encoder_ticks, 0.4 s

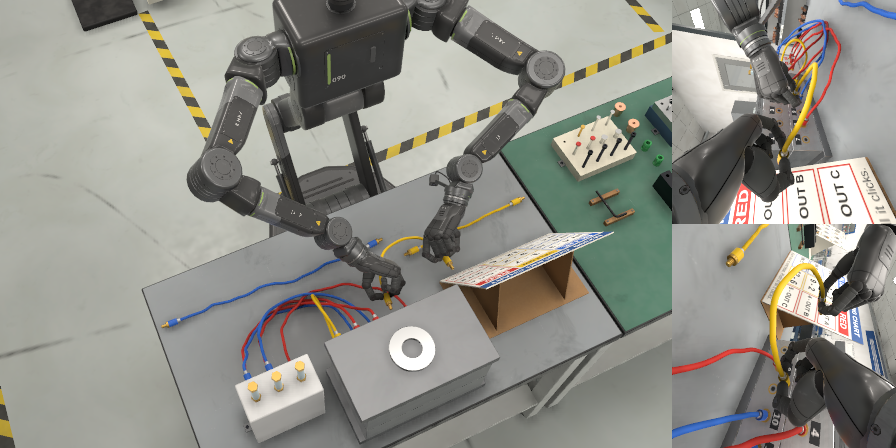R joints 96 40 -126 99 10 -20 32, 575 -142 100, 69 -15 -70, 21 98 0, 3, tips 18 34 105, 24 58 108, 6 45 62, -11 43 56, -22 42 51. L joints 79 36 -99 103 17 -29 21, 556 22 143, 71 -3 -70, -17 96 -21, 3, tips 17 -34 106, 22 -59 107, 6 -45 63, -10 -43 56, -22 -42 51. Torso joints 340. Base. Camera 1173 -534 1745, -45 19 -87, 41 91 -1
3138,2506,620,3176,2166,1825,2412,3,18,34,105,24,58,108,6,45,62,-11,43,56,-22,42,51,2949,2456,920,3217,2237,1722,2285,3,17,-34,106,22,-59,107,6,-45,63,-10,-43,56,-22,-42,51,340,0,0,2048

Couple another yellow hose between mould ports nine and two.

3071,2509,639,3050,2102,2037,2362,0,19,43,102,20,48,102,6,45,63,-11,43,55,-22,42,51,3000,2395,879,3131,2293,1866,2248,0,18,-40,103,20,-53,103,6,-46,63,-11,-42,56,-21,-41,51,340,0,0,2048
